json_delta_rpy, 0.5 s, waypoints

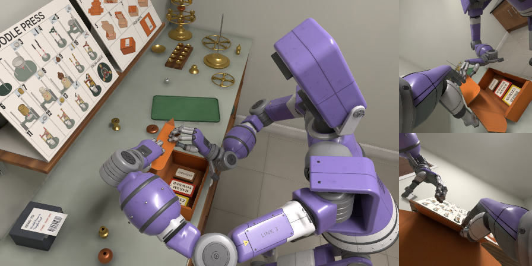R 535 -37 214, 99 14 -6, 6 0 100, 0, tips 15 39 124, 22 51 125, 3 53 125, -13 53 122. L 558 125 259, 20 -33 -92, 35 90 -25, 89, tips 15 5 124, 21 -99 125, 4 -99 125, -13 -100 122. Base. Camera 320 701 1000, 12 -71 -69, -97 -24 8

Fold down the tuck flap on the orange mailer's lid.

{"right": {"position": {"x": 1.3, "y": -0.7, "z": -7.6}, "rotation": {"roll": 0.2, "pitch": 1.5, "yaw": 0.1}, "thumb": {"thumb_x": 0.7, "thumb_y": 8.0, "thumb_z": -2.0}, "index": {"index_x": -0.2, "index_y": -3.9, "index_z": -0.9}, "middle": {"middle_x": 1.8, "middle_y": -3.2, "middle_z": -0.7}, "ring": {"ring_x": 0.1, "ring_y": -1.9, "ring_z": -1.0}}, "left": {"position": {"x": 16.6, "y": -13.1, "z": -24.5}, "rotation": {"roll": -2.5, "pitch": 0.3, "yaw": -15.3}, "grip": 0.95, "thumb": {"thumb_x": 0.0, "thumb_y": 1.0, "thumb_z": 0.0}, "index": {"index_x": 0.0, "index_y": -1.0, "index_z": 0.0}, "middle": {"middle_x": 0.1, "middle_y": -0.2, "middle_z": 0.0}, "ring": {"ring_x": 0.0, "ring_y": -0.2, "ring_z": 0.0}}, "base": {"forward": 0.1, "left": 0.0, "turn_left": 0.0}}
